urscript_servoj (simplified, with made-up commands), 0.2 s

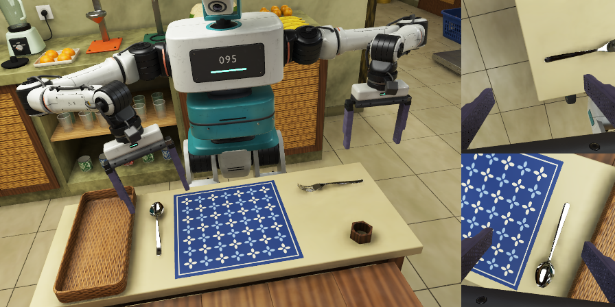R joints 87 59 -77 116 93 -86 43, 435 -205 122, 13 20 -97, 26 -95 -17, 128. L joints 66 91 -53 132 -81 99 -138, 298 370 124, 0 0 -100, 0 -100 0, 128. Torso joints 282. Base. Camera 1141 -35 694, -83 2 -55, 7 99 -8
right: servoj([1.5154, 1.0269, -1.3445, 2.0295, 1.6276, -1.5010, 0.7509])
right: rq_move(0)
left: servoj([1.1436, 1.5923, -0.9255, 2.3041, -1.4174, 1.7261, -2.4148])
left: rq_move(0)
set_torso([0.282])
set_base([0.000, 0.000, 0.0000])

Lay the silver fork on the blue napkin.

right: servoj([1.5809, 0.9856, -1.3987, 2.0180, 1.6559, -1.6095, 0.8530])
left: servoj([1.1421, 1.5930, -0.9276, 2.3042, -1.4189, 1.7235, -2.4158])
set_base([0.000, 0.000, 0.0001])
